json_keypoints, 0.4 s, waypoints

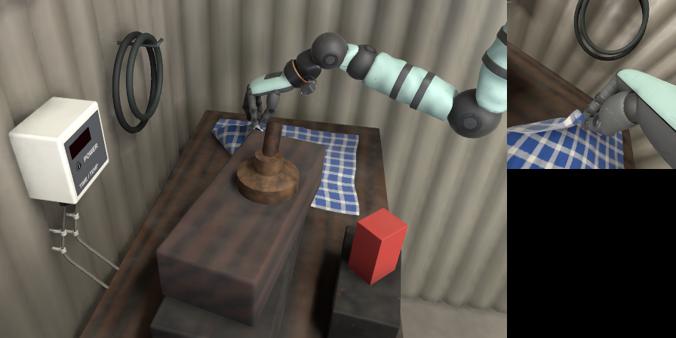R 524 -90 120, 18 0 -98, 98 -4 18, 0, tips 14 37 126, 21 50 125, 5 52 126, -11 47 122, -28 49 110. Camera 385 827 643, 13 -80 -58, -98 -17 3
{"arm": {"points": [502.8, -90.0, 238.5, 514.3, -90.1, 118.6, 533.9, -90.8, 122.2], "thumb": [14.5, 37.2, 125.8], "index": [20.6, 50.1, 125.5], "middle": [5.0, 51.8, 126.4], "ring": [-10.7, 47.0, 121.9], "little": [-28.4, 48.8, 109.6]}}

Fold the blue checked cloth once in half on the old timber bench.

{"arm": {"points": [420.4, -107.5, 221.7, 431.5, -110.0, 101.8, 450.8, -113.9, 105.3], "thumb": [15.8, 54.0, 120.5], "index": [19.7, 42.8, 122.8], "middle": [5.0, 46.7, 124.0], "ring": [-11.2, 46.9, 121.9], "little": [-28.7, 48.7, 109.6]}}
